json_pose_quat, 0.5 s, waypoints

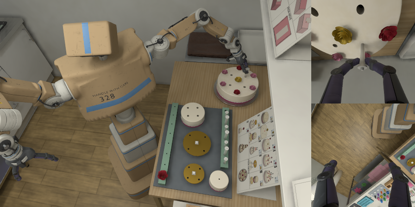R 307 -431 486, 0 0 -100, 0 100 0, 126, tips 0 -74 146, 0 74 147. L 158 817 154, 38 35 -86, -71 70 -2, 8, tips 0 11 145, 0 -14 146. Base. Camera 863 -104 1322, -55 20 -81, 48 87 -11
{"right": {"position": [0.307, -0.431, 0.486], "rotation": [0.001, 0.000, -1.000, 0.000], "gripper": 0.126, "thumb": [0.000, -0.074, 0.146], "index": [0.000, 0.074, 0.147]}, "left": {"position": [0.158, 0.817, 0.154], "rotation": [0.252, -0.373, 0.888, 0.093], "gripper": 0.008, "thumb": [0.000, 0.011, 0.145], "index": [0.000, -0.014, 0.146]}, "base": [0.000, 0.000, 0.000]}

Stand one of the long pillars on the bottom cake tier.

{"right": {"position": [0.306, -0.432, 0.486]}, "left": {"position": [0.158, 0.817, 0.136], "rotation": [0.252, -0.373, 0.888, 0.094], "gripper": 0.000, "thumb": [0.000, 0.002, 0.141], "index": [0.000, 0.001, 0.140]}, "base": [0.000, 0.000, -0.001]}
